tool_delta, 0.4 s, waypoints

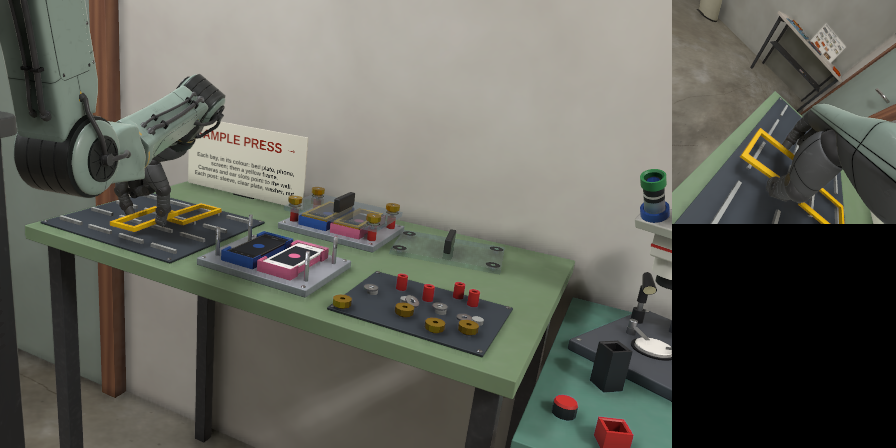R -334 385 1157, 3 100 8, -91 0 42, 34, tips 19 19 149, 19 91 150, 8 53 77, -14 51 68. Camera 431, 3 31 95, 100 -8 0

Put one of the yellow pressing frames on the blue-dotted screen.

R478358455500500502485t501510499i501490499m500500500r500500500
